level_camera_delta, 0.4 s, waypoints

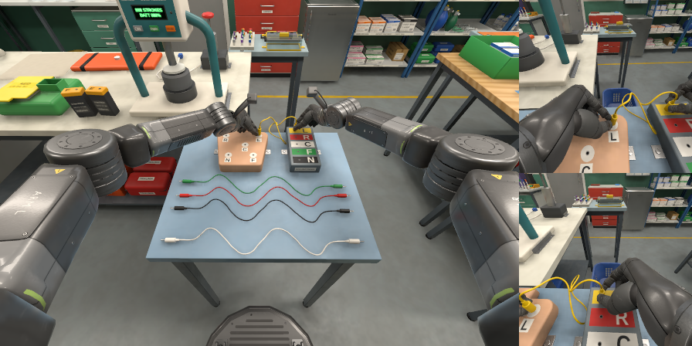R 137 493 647, -57 80 17, 27 -1 96, 0, tips 16 36 124, 17 56 125, 6 45 63, -10 42 56, -22 42 51. L -14 496 619, 56 81 17, 26 2 -97, 0, tips 12 -38 124, 17 -52 126, 6 -43 74, -10 -40 66, -21 -39 60. Base. Head 0 49. Camera 557, 0 76 65, 100 0 0

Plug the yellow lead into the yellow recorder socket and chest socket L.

R499501500500500500500t504536481i507466480m500500500r500500500l500500500 L502495501500500500500t506472487i506528486m500500496r500500496l501499496 E499500
